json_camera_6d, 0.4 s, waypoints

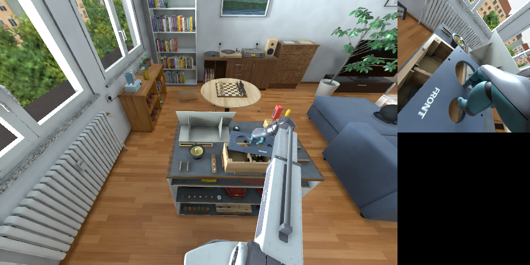R 372 69 960, 5 63 77, -94 -23 25, 4, tips 13 35 121, 15 75 123, 7 33 70, -8 29 64, -17 31 56. Base. Camera 879, 0 -73 -69
{"arm": {"position": [0.372, 0.069, 0.960], "rotation": [-0.334, 0.741, -0.583, -0.941, -0.226, 0.251], "gripper": 0.004, "thumb": [0.013, 0.035, 0.121], "index": [0.015, 0.075, 0.123], "middle": [0.007, 0.033, 0.070], "ring": [-0.008, 0.029, 0.064], "little": [-0.017, 0.031, 0.056]}, "base": [0.000, 0.000, 0.000]}

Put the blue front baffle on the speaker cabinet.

{"arm": {"position": [0.341, 0.070, 0.955], "rotation": [-0.073, 0.775, -0.627, -0.997, -0.053, 0.051], "gripper": 0.000, "thumb": [0.018, 0.061, 0.109], "index": [0.019, 0.047, 0.116], "middle": [0.007, 0.033, 0.070], "ring": [-0.008, 0.029, 0.063], "little": [-0.017, 0.031, 0.057]}, "base": [0.000, 0.000, 0.000]}
